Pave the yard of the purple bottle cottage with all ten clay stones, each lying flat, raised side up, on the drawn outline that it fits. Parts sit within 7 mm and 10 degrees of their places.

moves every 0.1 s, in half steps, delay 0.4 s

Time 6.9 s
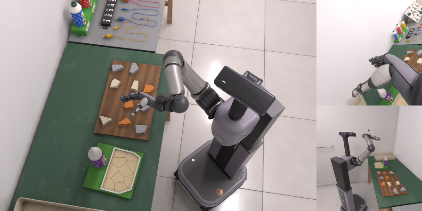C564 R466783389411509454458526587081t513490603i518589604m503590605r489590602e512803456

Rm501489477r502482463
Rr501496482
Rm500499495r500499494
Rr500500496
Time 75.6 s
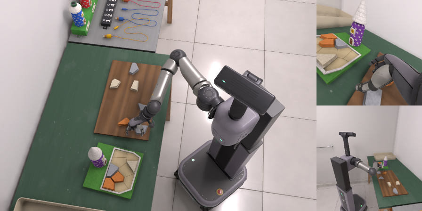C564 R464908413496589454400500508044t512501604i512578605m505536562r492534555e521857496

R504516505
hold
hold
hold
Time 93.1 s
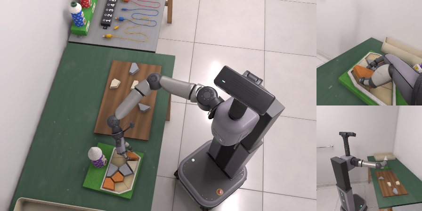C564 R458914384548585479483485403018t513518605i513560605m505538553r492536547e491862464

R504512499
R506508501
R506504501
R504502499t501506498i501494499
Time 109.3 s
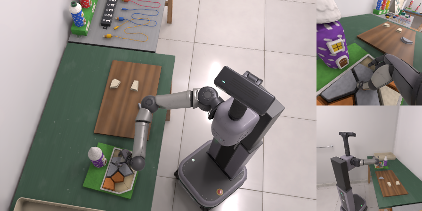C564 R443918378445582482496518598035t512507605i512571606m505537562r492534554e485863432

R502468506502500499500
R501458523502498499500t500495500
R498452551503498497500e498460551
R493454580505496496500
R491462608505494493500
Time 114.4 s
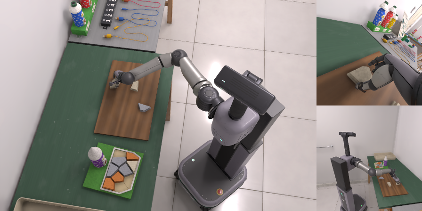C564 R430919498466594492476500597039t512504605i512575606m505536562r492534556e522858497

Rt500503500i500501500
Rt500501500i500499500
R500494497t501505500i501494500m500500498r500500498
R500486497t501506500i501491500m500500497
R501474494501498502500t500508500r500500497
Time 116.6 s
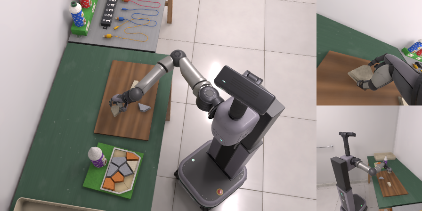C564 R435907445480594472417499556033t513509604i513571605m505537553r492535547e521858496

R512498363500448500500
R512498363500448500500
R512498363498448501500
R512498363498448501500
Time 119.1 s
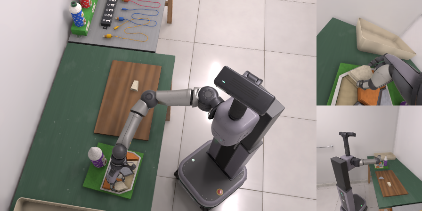C564 R445914344525594475430500429033t513509605i513571605m505537553r491536547e485859437

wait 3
R503504497
R502510499499498498500
R502516499
R502518499
R502518499
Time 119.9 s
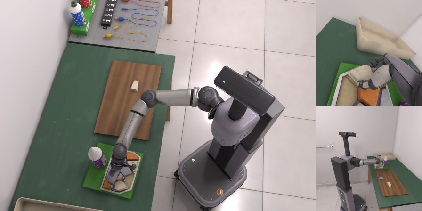C564 R445914345525594475430500429033t513509605i513571605m505537553r491536547e485859437

R503516500
R503512500
R503508500
Rt499508499
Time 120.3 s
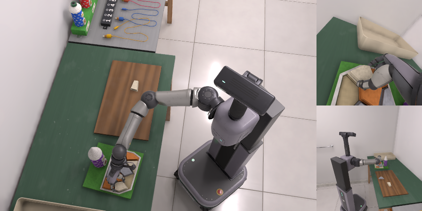C564 R445916344526593475430500428033t513509605i513571605m505537553r491536547e485860437

R502502499
hold
hold
hold
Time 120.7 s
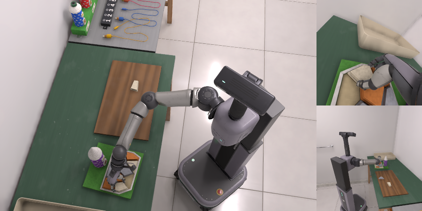C564 R445919344526593475430500428033t513509605i513571605m505537553r491536547e485861436

Rt500506500i500494500
Rt500502500i500498500
Rt500499500i500501500
Rt500498500i500502500
Rt500497500i500503500
Rt500497500
Rt500497500m500500501r500499501
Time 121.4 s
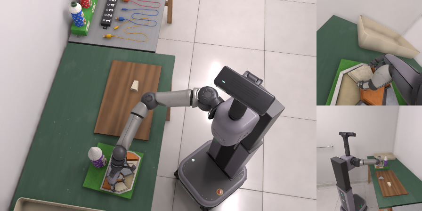C564 R445919344526593475430500428035t512507604i512572605m505537553r491536547e485861436

Rm500499505r500499504
Rm500499506
Rt501500500m500499506r501499505
R503496500m500500505r501499505
R503490500
R503482500t500496500i500504500r500500503
R504470505t500494500i500506500
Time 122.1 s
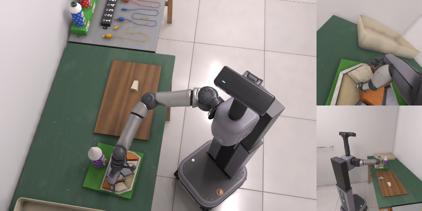C564 R445919344526593475430500428039t512504604i512575605m505536557r491535550e485861436

R507460515500504500500
R516452541499508498500
R523450572497514500500
R532456603496520498500
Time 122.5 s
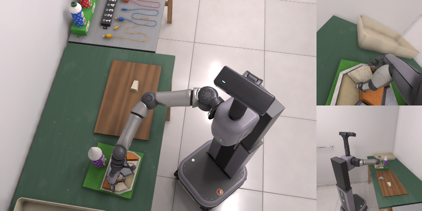C564 R445918344526593475430500428040t513503604i512576605m505536562r492534555e485861436

R536464623496522498500
R542478634496524495500
R542488636496524495500
R543496638496524495500
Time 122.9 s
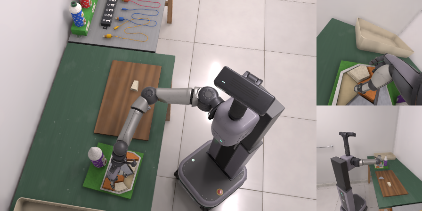C564 R446912350525593474428500431048t513498604i512581605m505536562r492534555e485857443

R541498639497524497500
R541500639497524497500
R541498639497524497500
R541500639496524498500
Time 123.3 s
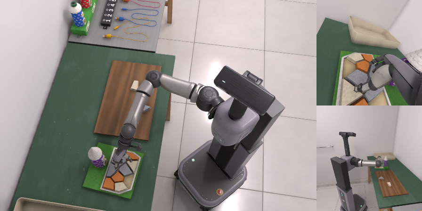C564 R451907370522592468419499441048t513498604i512581605m505536562r492534555e492854465

R541500639496524498500e623506591
R540500638496524498500
R540500638497524497500
R540498638496524498500
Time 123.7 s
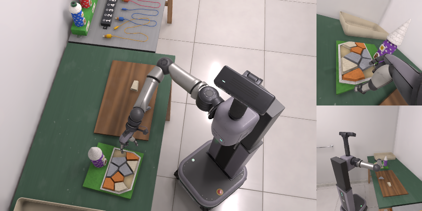C564 R458907393519591463412499453048t513498604i512581605m505536562r492534555e506856485

R540500638496524498500
R540504638496526498500
R540510638496526498500
R538518632496524498500
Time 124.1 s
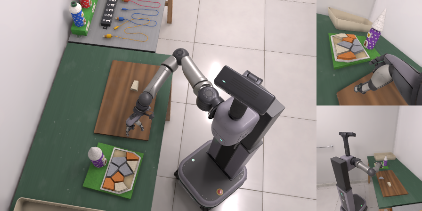C564 R464907416514590459406499466048t513498604i512581605m505536562r492534555e527857499

R535524619496522498500
R526528592496518498500
R518530563499514498500
R509526534
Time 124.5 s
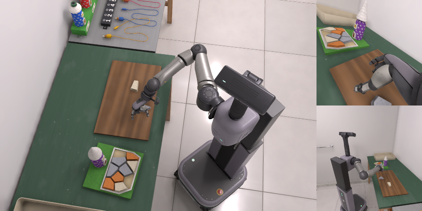C564 R470908438509589455402499479048t513498604i512581605m505536562r492534555e550857505

R503520513
R501512502
R500504497500500500500
R500500497
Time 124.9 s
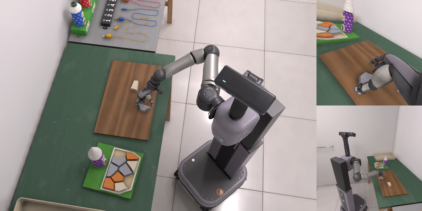C564 R475912455504587452400499490048t513498604i512581605m505536562r492534555e565859504

hold
hold
hold
hold
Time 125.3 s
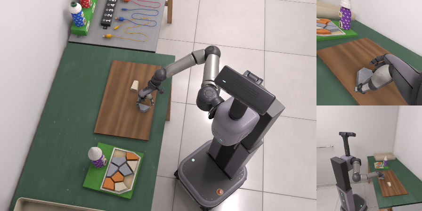C564 R475914457504588452400500492048t513498604i512581605m505536562r492534555e566859504

R499500496
R496500495
hold
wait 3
R500506497
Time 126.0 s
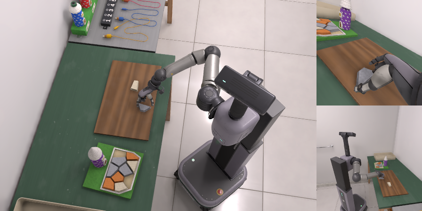C564 R475914457504587452400500492048t513498604i512581605m505536562r492534555e566860504

R500514497
R500522497
R500524497t500505500i500496500
R500522497i500495500
R500518497t500505500e493500501
Rt500505500i500496500e496498501
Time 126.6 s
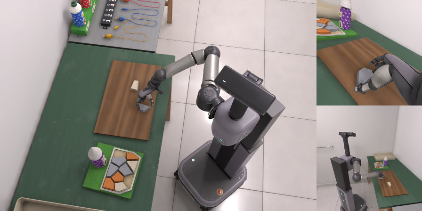C564 R475915457504588452400500492048t513498604i512581605m505536562r492534555e565860504

Rt500505500i500495500
Rt500501500
Rt500503500
Rt500508500i501493500m500500498r500500498
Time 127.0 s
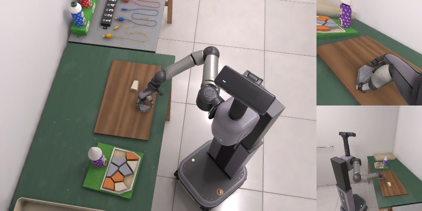C564 R475919457504587452400500492041t513503604i512576605m505536562r492534555e564861504

Rt500509500i501493500m500500497
R500496497t500510500i501491500r500500497
R500488497m500500497
R498476494500502500500m500500497r500500498
R495462488500504500500r500500498
R484452471500512500500m500500497r500500498
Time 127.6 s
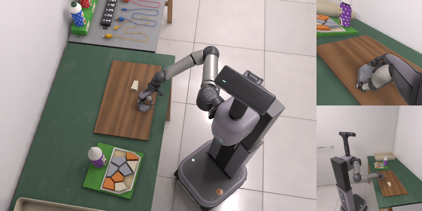C564 R475920457504588452400500492038t513505604i513574605m505536560r492534554e564860504

R471448449500524500500
R457452419500534500500i500491500m500500498r500500498
R445462395500542500500
R441472380500548500500m500501498r500501498
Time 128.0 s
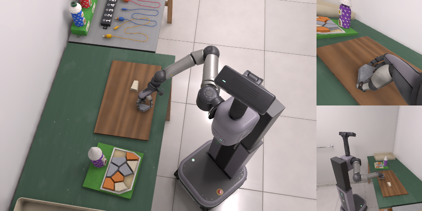C564 R475917457503587452400500493038t513505604i513574605m505536557r492534552e564859504

R439482374500552503500
R443488373500554503500
R449490371498554504500
R455492369500554503500t501510500r500501499
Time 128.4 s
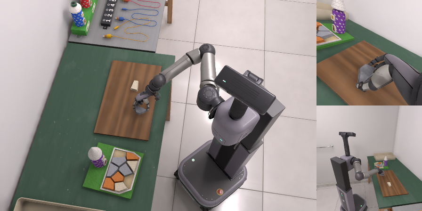C564 R469910446497588452400501508038t512505604i513574605m505536554r492534549e556857505

R464494367500554503500
R471496366500554503500
R477496364500552503500
R485498362501552502500
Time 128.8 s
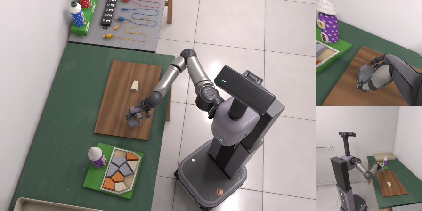C564 R459908426484588455406501535038t512505604i512574605m505537553r492535548e531862500

R491498360501552502500
R499496356501550502500
R506498356501550502500e452492302
R513498355498550501500e476506303
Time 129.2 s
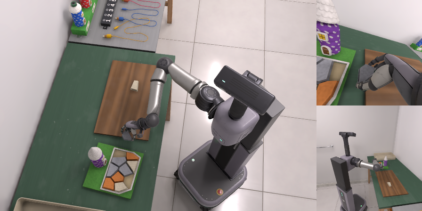C564 R453907405471588462421500561038t513505604i512574605m505537553r492536547e501854479

R520504354498550501500e498512302
R524510356500550500500e523502303
R528518364500548500500e545496306
R527520385498542501500e555500334
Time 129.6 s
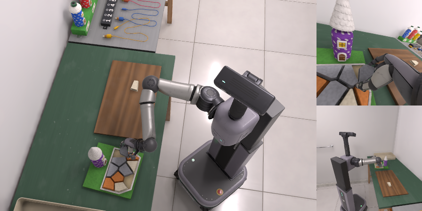C564 R451907383460588473442499581038t513505604i512574605m505537553r492536547e486848447

R523520414498532501500
R515518446498520501500
R508516475
hold
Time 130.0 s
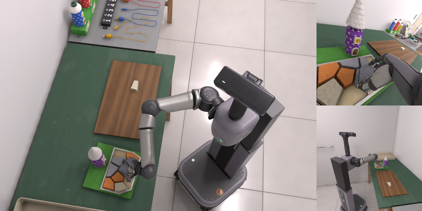C564 R453909361455588485467499595038t513505604i512574605m505537553r492536547e487849415

hold
R503500500
hold
hold
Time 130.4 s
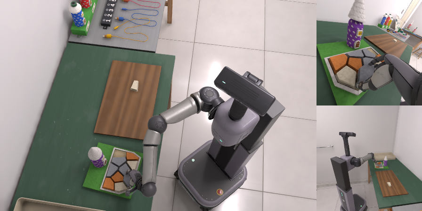C564 R456913350453588492482499598038t513505604i512574605m505537553r492536547e494851399

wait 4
R504498502
hold
hold
hold
R502498499507502502500
R503500497515502503500
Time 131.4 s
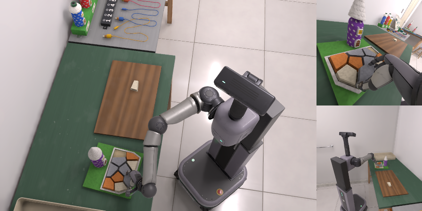C564 R456914350453588492482499598038t513505604i512574605m505537553r492536547e495852398

R503504495521502504500
R505508493521502504500
R503510495e522510467
R503512497508500504500e515504477
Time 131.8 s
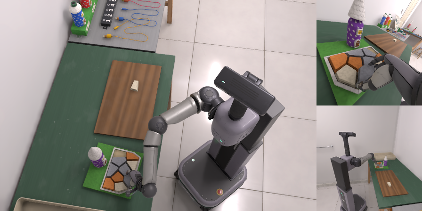C564 R456913350452588493482498598038t513505604i512574605m505537553r492536547e495852398

R502510499e509502485
R503512500e505504493
R501510502500500500500
R503508500t500507500i500493500
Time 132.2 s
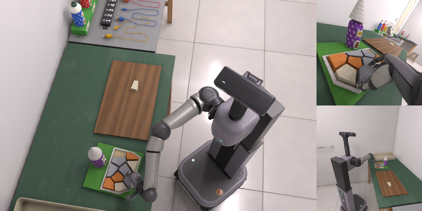C564 R456915349451587503484487598038t513505604i512574605m505537553r492536547e498854392

Rt500502500i500498500
Rt500499500i500501500
Rt500498500i500502500
Rt500497500i500503500
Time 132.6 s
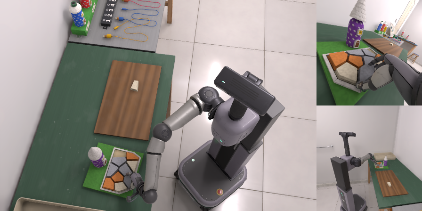C564 R456917349450587504483486598038t513505604i512574605m505537553r492536547e500855391

Rt500497500
Rt500498500i500502500m500499502r500499502
Rm500500505r500499504
Rm500499507r500498505
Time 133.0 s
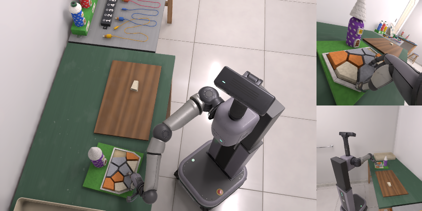C564 R457918349450587504483486598041t513503604i512576605m505537553r492536547e500855391

Rr500499505
Rm500500504r500499504
Rm500500503r500500503
hold
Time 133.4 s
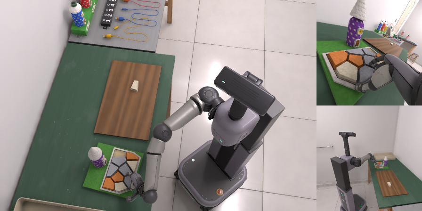C564 R457918349450587504483486598044t513501604i512578605m505537556r492535550e500855391

hold
R501492502
R501484502t500504500i501495500
R501472507t500512500i501488500
R500462516500496500500t500505501i500495501e487460519
R496456542498490501500t500501500i500497500e471436547
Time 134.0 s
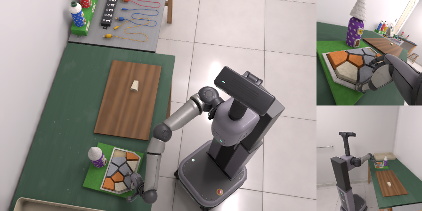C564 R457918349450587504483486598044t513501604i512578605m505536562r492534555e500855391

R491456572498484501500t500502500i500496500
R490462604497478500500t500501500i500497500
R487470627497474500500t500502500i500497500
R491482637496472498500t500503500
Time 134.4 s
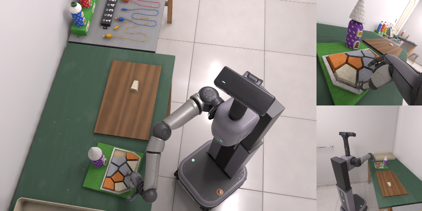C564 R456914350450587503483486598032t513508605i513570605m505536562r492534555e499852392

R493490640496472498500
R496496640496472498500t500501500i500497500
R496498640497472500500t500505499i500493499m500500499r500500499
R497500639499472498500t500502500i500498500m500501500r500500501
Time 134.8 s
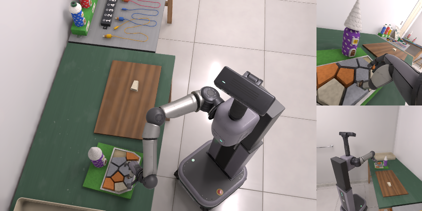C564 R454908364450586497472488595031t513508605i513567606m505536562r492534555e491840408

R499500638499472498500i500502500
R502500638497472497500m500500501r500500501e544538696
R504500634496472498500e568574710
R505500617496476498500e585610699
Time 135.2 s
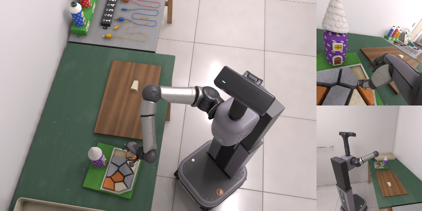C564 R452907386451586486457490590026t513511605i513564605m505536562r492534555e488833434

R505502594497478500500i500501500
R507502575497482500500
R505504573497482500500e631690600
R506504593496480498500e661680577
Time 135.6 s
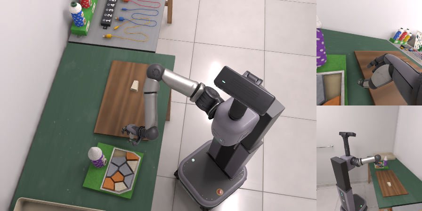C564 R451907409455587478443492582026t513513605i513565605m505537563r492534556e494837465

R505502623499478498500
R507500644500476500500
R511498649500474500500
R511498646500472500500
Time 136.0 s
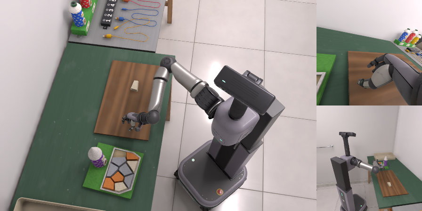C564 R452907423459586470434494575026t513513605i513566605m505536563r492534556e511863489

R513498642500472500500
R513498639500472500500e605462520
R515500638499472498500
R517502638497472500500
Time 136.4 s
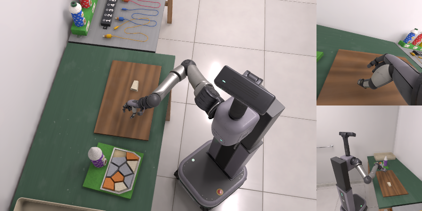C564 R453907443465586463424497565026t513513605i513566605m505536563r492534556e539882497

R518508635497472500500
R517516628497472500500e530482502
R516522611499474498500
R513526582500480500500
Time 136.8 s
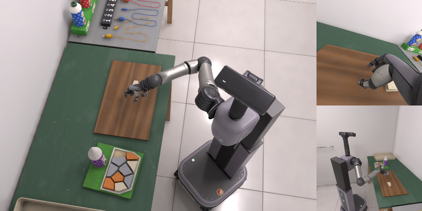C564 R455908466472586458414498552026t513513605i513566605m505536563r492534556e558878501

R509526552500486500500
R506524523
R502516506
R500510497
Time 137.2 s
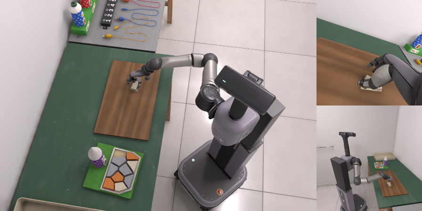C564 R458910487480586452408500538026t513513605i513566605m505536563r492534556e564873502

hold
hold
hold
R500498497
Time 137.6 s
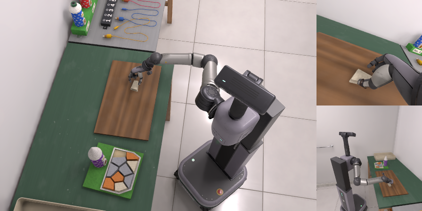C564 R460914494483585451405500532026t513513605i513566605m505536563r492534556e564876501

hold
hold
R499498496
hold
hold
R499500496
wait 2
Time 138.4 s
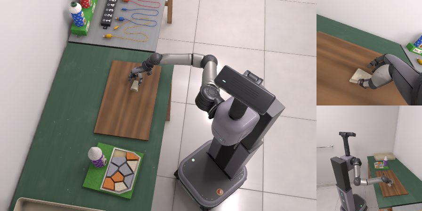C564 R460914494483585451405500532026t513513605i513566605m505536563r492534556e564876501

R500506497
R499512496
R500522497e497502500
R500526497t500505500i500496500e497494503
R500524497t500506500i500495500
R500516497i500495500
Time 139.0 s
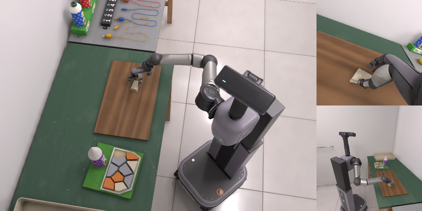C564 R460915494483585451405500532026t513513605i513566605m505536563r492534556e564876501

Rt500505500i500495500
R499504498t500505500i500495500
Rt500502499i500498499
Rt500506499i501494499m500500498r500500498
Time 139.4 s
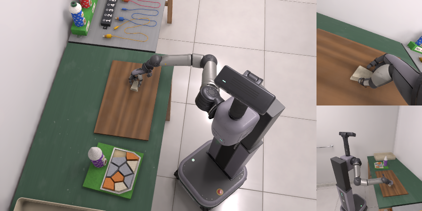C564 R460919494483585451405500532020t513517605i513562605m505536563r492534556e563875501

Rt500509498i501492498m500500497
Rr500500497
R500496497t500509498m500500497
R499488496m500500497r500500498
R499476493500502500500r500500498
R498462488500504500500i501492499m500500497r500500498
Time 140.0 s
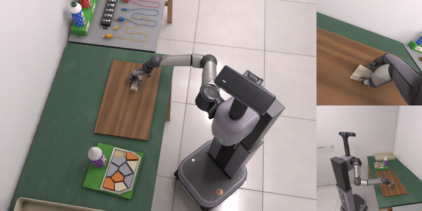C564 R459920494483585451405500532017t513519605i513560605m506536560r492534554e563876501

R497452471500512500500e505462509
R494446445500524500500m500500497r500500498e504434515
R490452412500534500500e496438514
R486460385500542500500e481474508
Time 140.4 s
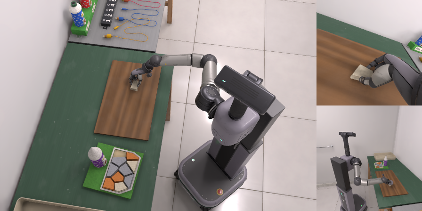C564 R459918494483585451406500533016t513520604i513560605m506537557r492534552e563875501

R482472370500548500500m500501499r500501498e460516502
R479482367498552501500e435540496
R479490367500554503500
R479492367500552503500
